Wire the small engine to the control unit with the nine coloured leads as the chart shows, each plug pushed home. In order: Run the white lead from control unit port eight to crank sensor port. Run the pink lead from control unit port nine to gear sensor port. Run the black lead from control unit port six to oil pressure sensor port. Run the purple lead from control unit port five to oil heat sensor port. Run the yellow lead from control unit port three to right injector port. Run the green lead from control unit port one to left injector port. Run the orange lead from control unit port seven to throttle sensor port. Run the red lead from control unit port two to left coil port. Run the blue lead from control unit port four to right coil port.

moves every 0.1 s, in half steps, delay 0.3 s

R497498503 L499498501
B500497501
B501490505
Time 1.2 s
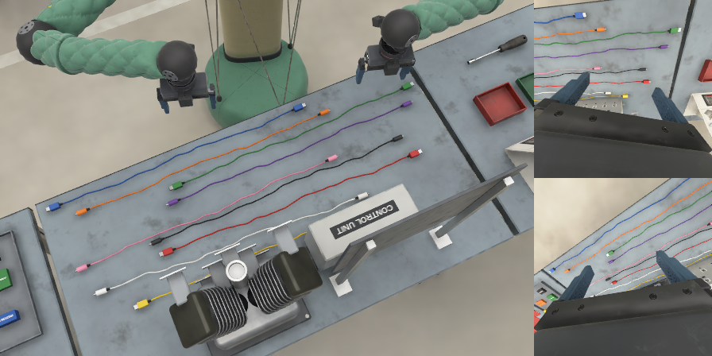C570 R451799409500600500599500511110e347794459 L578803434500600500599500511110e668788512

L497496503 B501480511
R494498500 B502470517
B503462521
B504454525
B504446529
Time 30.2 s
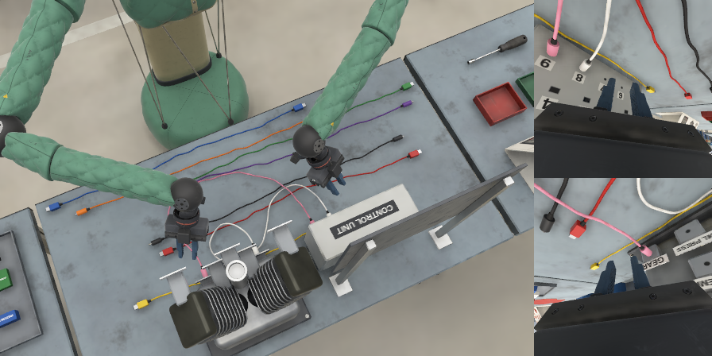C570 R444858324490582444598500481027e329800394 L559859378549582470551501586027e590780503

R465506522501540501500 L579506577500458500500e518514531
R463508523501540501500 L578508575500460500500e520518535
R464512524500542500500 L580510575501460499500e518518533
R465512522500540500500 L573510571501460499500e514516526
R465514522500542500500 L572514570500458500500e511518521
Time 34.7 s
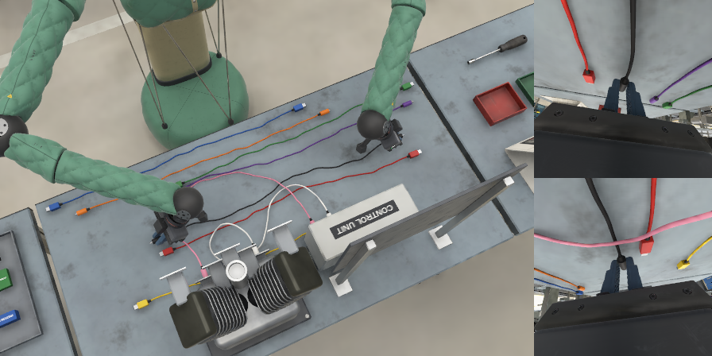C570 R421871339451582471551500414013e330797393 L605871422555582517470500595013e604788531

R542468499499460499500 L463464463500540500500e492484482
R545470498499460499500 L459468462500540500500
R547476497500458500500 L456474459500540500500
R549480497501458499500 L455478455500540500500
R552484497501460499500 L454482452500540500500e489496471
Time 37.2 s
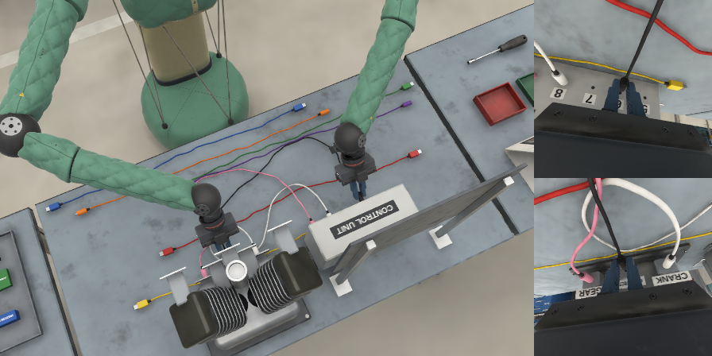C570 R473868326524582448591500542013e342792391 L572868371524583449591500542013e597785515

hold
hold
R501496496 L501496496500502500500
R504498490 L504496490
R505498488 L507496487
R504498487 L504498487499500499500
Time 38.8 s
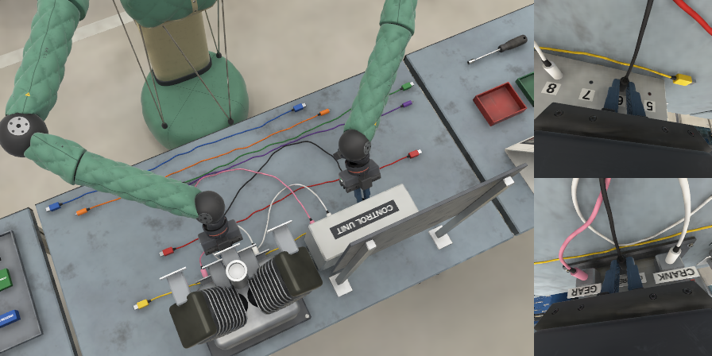C570 R476868320523583450591500541014e347793390 L575868366523583450591500541013e595785511

R501498496 L501496496
R500498500 L500496500
R497496503 L499496501
R497496503 L497496503
R497496503
hold
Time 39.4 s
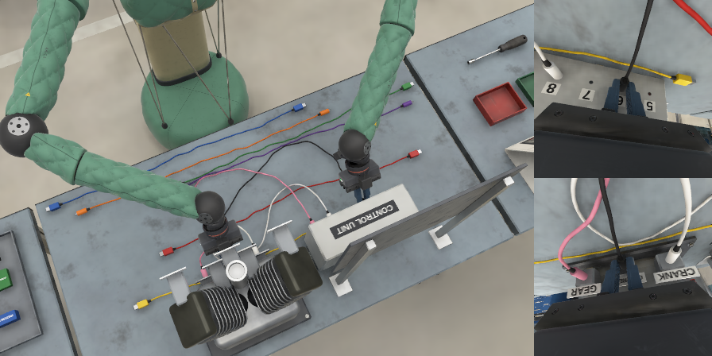C570 R476868320523583449591500541014e346793390 L575868366523583449591500541013e595785511

hold
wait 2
R497496506
hold
hold
R497496506500500500515 L497496503500500500514
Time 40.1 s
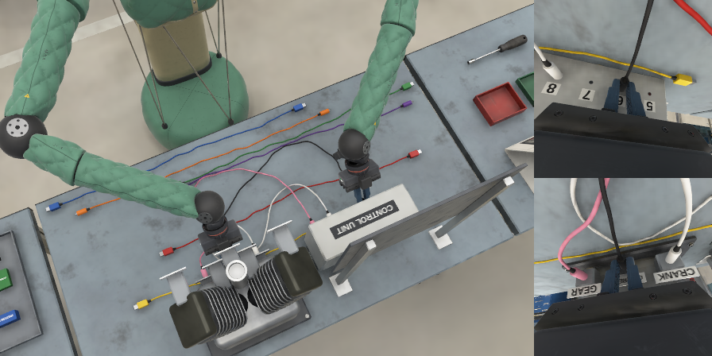C570 R476868320524582448591500541014e345793390 L575868366524582449591500541013e596785512

R497496506500500500509 L497496503500500500509
hold
hold
hold
hold
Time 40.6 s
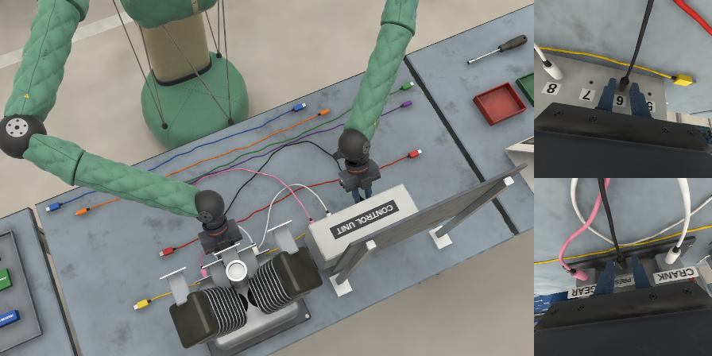C570 R475868321524582448591500541023e345793390 L574868366524582449591500541024e596785512

R497490506 L497490506
R492478514 L492478514
R487468523500506500504 L495466526500494500505
R481466526500516500500 L500466535500484500500
R477470531500528500500 L510468545500472500500e500486503
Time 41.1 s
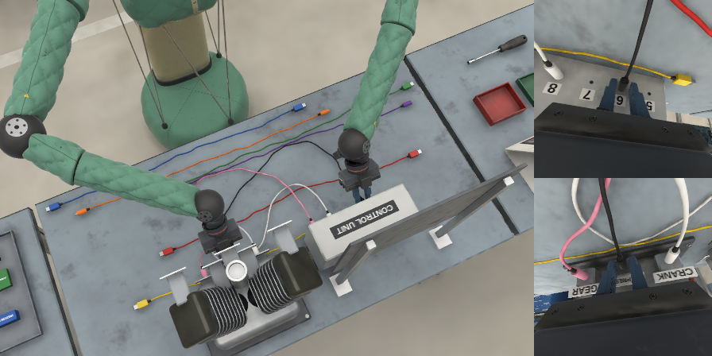C570 R475867322524582448591500541023e344792390 L574867367524582449591500542022e596784513

R471478531500536500500e515488498 L517476555500464500500
R470484535500538500500e520494496 L526482563500462500500
R467484538500540500500e520498496 L531486570501460499500
R463486542500542500500 L535486577501460499500
R461492545501542501500 L540494584500458500500
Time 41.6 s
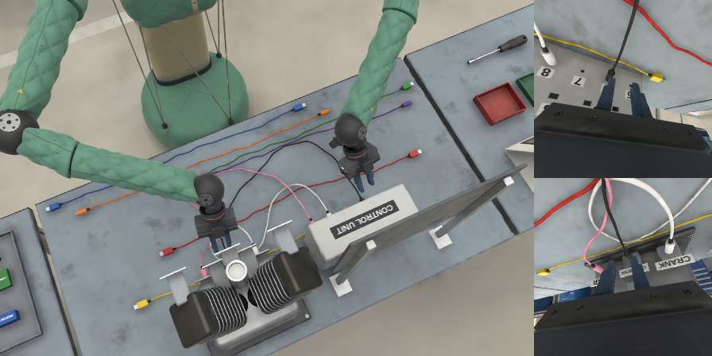C570 R469860329511582444598500518027e342788391 L577860379535582455578500562027e599780520

R459492544501540501500 L544492585500458500500
R458496548500542500500 L545496589500458500500e512504534
R455500548500540500500 L545500589501460499500
R454502550501542501500 L549502595501458499500
R452504548501542501500 L549504595501458499500
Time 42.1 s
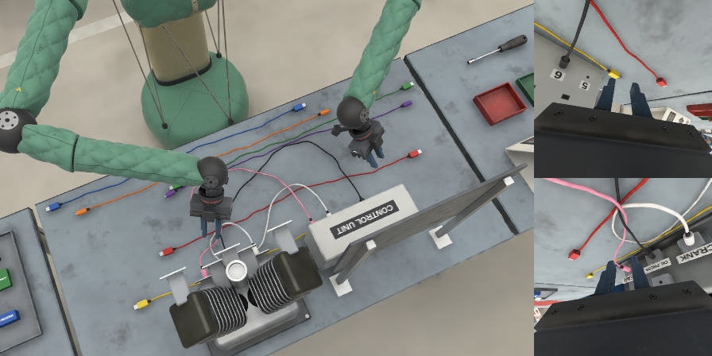C570 R460859340490582444598499482027e342787391 L588859400549582471551501586027e603780532

R455506548500542500500 L550504593500460500500e511510538
R455510548500540500500 L550506590500460500500e510508536
R455510548501540501500 L548508589501458499500e508510532
R456512547501540501500 L544512585501460499500e507516528
R456512544501542501500e513498498 L542512581501460499500e507516528
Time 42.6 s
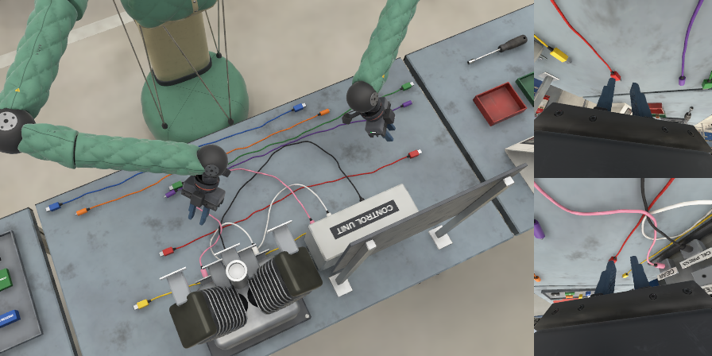C570 R447861354469582452584499445027e340789391 L602861426556582492513501599027e608781547

R459514541500542500500e518470498 L539514578500458500500e505516521
R460514540500540500500e521454498 L536514572500458500500e503514517
R463516537500538500500e523458499 L532514563501462499500e503512508
R464516532501536501500e520476499 L527516556501466499500e503514503
R470516527501528501500 L523516543500472500500e500510497
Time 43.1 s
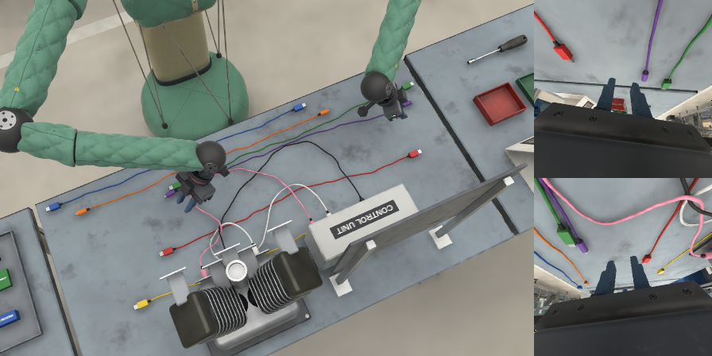C570 R438864363455582465562499421027e340785391 L612865444556582511481501598027e610784558

R471520522501520499500 L518518533500480500500e500512494
R477518516501512499500 L512512522500488500500
R485508510 L505504513
L500498506
hold
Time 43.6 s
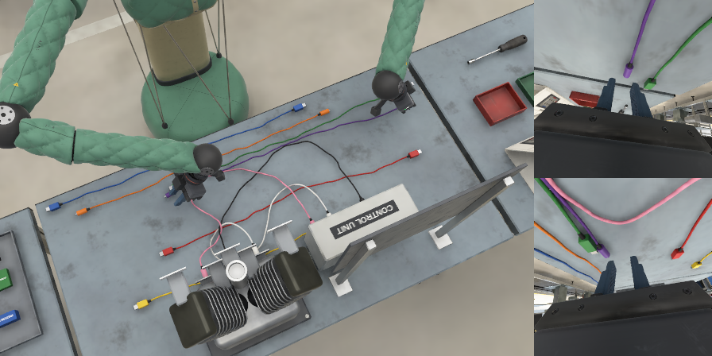C570 R431869370448582476542500409027e339783392 L618870454553582523460500591027e610787562

hold
hold
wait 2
R497498500
hold
R497500500
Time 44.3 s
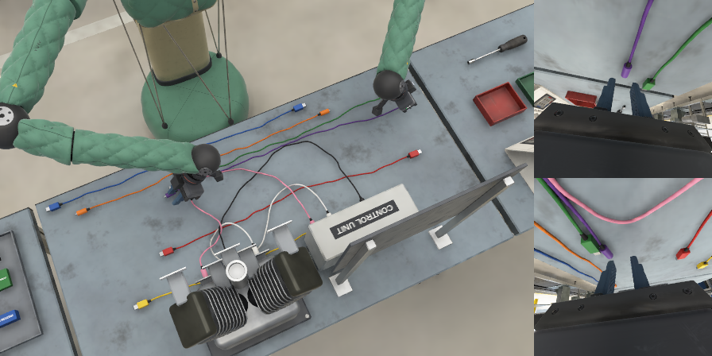C570 R430870370448582476542500409027e339783392 L619870455552582523459500591027e610787562

hold
R497498500
hold
R489498509500496500497 L497498503
R472504521500488500500 L497502503
R465510525500486500500 L497506503
R471514522499488499500 L494508503501498499500
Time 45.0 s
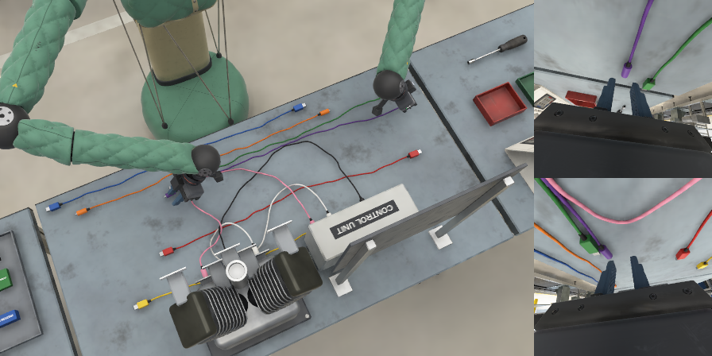C570 R430870370448582476543500410027e338783392 L619870455552582523459500591027e610787562

R482520513500492500500 L496510502
R492530506 L499514501
R499528501500498500500 L500514503
R501516499500498500500 L499514501
R503502491500492500500 L497510500
